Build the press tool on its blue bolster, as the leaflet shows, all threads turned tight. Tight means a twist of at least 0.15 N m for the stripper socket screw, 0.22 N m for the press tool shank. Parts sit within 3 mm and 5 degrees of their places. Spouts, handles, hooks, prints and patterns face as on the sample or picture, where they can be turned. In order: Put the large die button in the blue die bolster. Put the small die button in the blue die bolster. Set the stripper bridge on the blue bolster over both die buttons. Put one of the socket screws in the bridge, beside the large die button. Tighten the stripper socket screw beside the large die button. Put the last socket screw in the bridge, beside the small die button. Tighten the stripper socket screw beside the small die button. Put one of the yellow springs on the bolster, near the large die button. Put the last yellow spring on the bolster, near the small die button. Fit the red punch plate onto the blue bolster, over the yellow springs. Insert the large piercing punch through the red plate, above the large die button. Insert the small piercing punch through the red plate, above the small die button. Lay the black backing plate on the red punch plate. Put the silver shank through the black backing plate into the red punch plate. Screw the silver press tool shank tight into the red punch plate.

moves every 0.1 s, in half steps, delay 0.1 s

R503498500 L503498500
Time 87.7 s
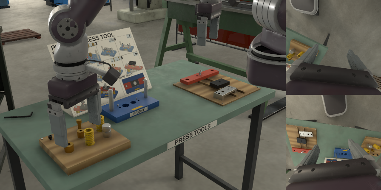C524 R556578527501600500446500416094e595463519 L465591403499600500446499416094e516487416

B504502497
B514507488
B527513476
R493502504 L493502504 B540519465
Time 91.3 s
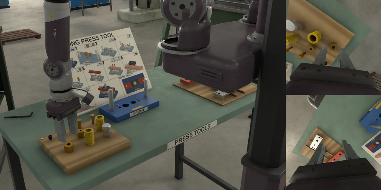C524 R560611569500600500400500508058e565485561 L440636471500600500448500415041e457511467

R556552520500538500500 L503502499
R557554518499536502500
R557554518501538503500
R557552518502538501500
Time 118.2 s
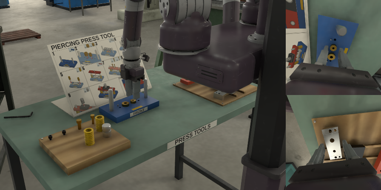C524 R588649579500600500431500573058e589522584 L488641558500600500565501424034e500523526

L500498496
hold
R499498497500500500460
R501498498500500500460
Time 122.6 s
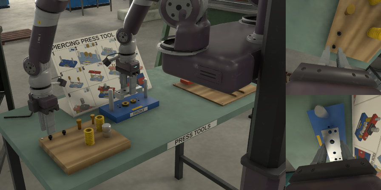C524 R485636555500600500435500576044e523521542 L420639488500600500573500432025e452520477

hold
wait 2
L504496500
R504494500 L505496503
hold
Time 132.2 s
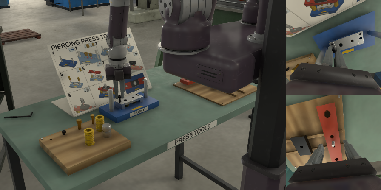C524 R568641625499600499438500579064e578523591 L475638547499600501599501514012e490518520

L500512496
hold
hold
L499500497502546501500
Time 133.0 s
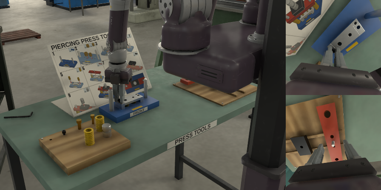C524 R568641625499600499438500579064e578523591 L475640547499600502589501455012e489519520

L501500498499610502500
L501500498500610500500
L502500497500608500500
L502500497499610502500
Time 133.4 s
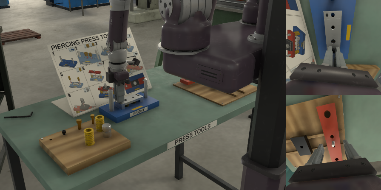C524 R568641625499600500438500579064e578523591 L475640547499600502528502404012e490519520

L500500496499608502500
L500500496499608502500
L500500496499608502500
L500500496499610502500
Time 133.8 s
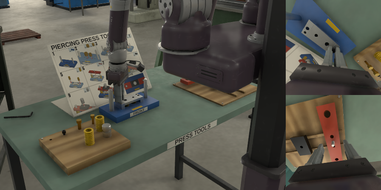C524 R568641625499600499438500579064e578523591 L475640547499600502451501413012e490519520

L500500496499608502500
L500500496499608502500
L500502496499608502500
L500502496499608502500
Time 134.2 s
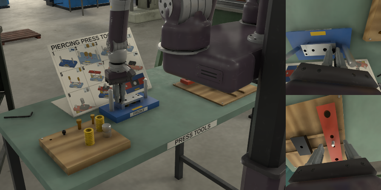C524 R568641625499600499438500579064e578523591 L475640547499600502403500475012e490519520

L500500496499610502500
L500500496499610502500
L500502496498608503500
L500502496498608503500
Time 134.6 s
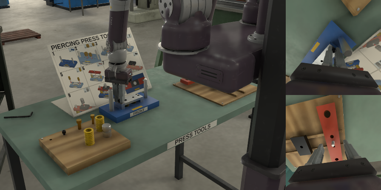C524 R568641625499600499438500579064e578523591 L475640547500600502415499552012e490520520

L500500496499608502500
L500500496500608500500
L500502496499608502500
L499502497499608502500
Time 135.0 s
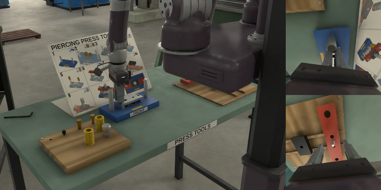C524 R568641625499600499438500579064e578523591 L475640547499600502479498598012e490520520

L499500497499608502500
L499500497499610502500
L499502497499602502510
L499500497500564500508
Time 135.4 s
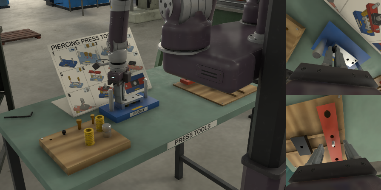C524 R568641625499600499438500579064e578523591 L475640547499600501555499583016e490520520

L499498497500522500500
L499496497500504500500
L500496500500492500500
L500496500501454498500
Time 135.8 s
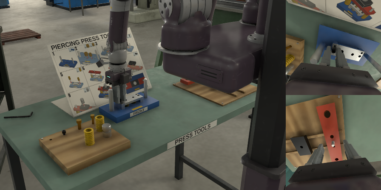C524 R568641625499600499438500579064e578523591 L475640547499600501570500572020e490520520

L499498497501414498500
L499498497500394500500
L499498497500390500500
L501498498500390500500
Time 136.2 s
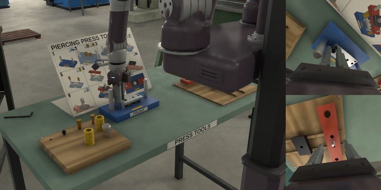C524 R568641625499600499438500579064e578523591 L475640547499600501515499599020e490520520

L499498497500390500500
L499498497500390500500
L499498497501390498500
L501500498501392498500
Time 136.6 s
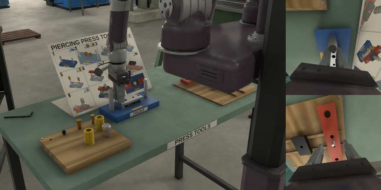C524 R568641625499600499438500579064e578523591 L475640547499600501438499578020e490520520

L501500498500390500500
L499498497500392500500
L499498497500390500500
L499498497501390498500
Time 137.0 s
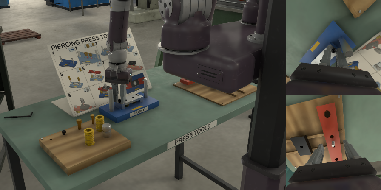C524 R568641625499600499438500579064e578523591 L475640547499600501400499509020e490520520

L502498497501390498500
L499498497500390500500
L499498497500390500500
L501498498501392498500
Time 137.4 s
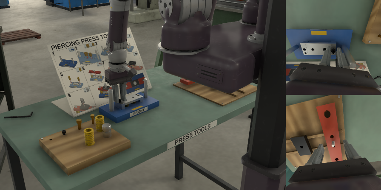C524 R568641625499600499438500579064e578523591 L475640547499600501425500434020e490520520

L501498498501390498500
L499500497500390500500
L500500496500392500500
L500498496500390500500
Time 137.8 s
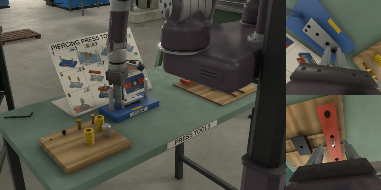C524 R568641625499600499438500579064e578523591 L475640547499600501496501400020e490520520

L499498497500390500500
L501498498500390500500
L501498498501390498500
L499498497502390501500
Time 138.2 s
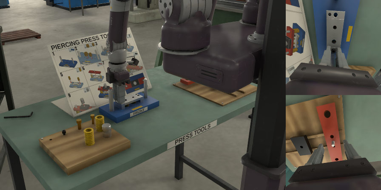C524 R568641625499600499438500579064e578523591 L475640547500600500570500428020e490520519

L499498497500390500500
L501498498500390500500
L499498497500398500500
L499498497500436500500
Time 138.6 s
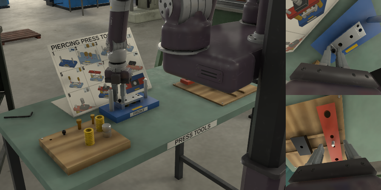C524 R568641625499600499438500579064e578523591 L475640547500600500600500501020e490520519

L499498497500476500500
hold
L502500497502500501480
hold
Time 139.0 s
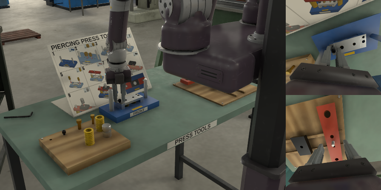C524 R568641625499600499438500579064e578523591 L475640547500600501598500520020e490520519

hold
L499498497
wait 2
L499498497500546500500
L499498497500590500500
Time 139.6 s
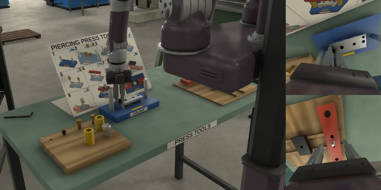C524 R568641625499600499438500579064e578523591 L475640547499600501599500517011e490520519

L499498497500608500500
L499498497500610500500
L499498497500610500500
L499498497500610500500
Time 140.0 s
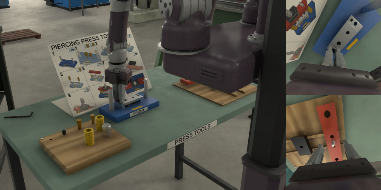C524 R568641625499600499438500579064e578523591 L475640547500600501581501441011e490520519

L499498497500610500500
L499498497500610500500
L499498497500608500500
L499498497500608500500
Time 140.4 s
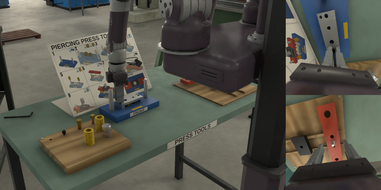C524 R568641625499600499438500579064e578523591 L475640547500600501513501401011e490521519

L499498497502610501500
L499498497502610501500
L499498497500610500500
L499498497500610500500
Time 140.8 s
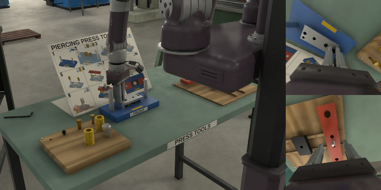C524 R568641625499600499438500579064e578523591 L475640547500600501437501422011e490521519

L499498497502608501500
L499498497502608501500
L499498497499610502500
L499498497499610502500
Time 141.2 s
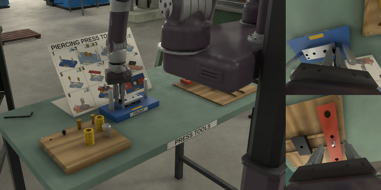C524 R568641625499600499438500579064e578523591 L475640547500600501400500492011e490521519

L499498497502610501500
L499498497502610501500
L499498497500610500500
L499498497500610500500
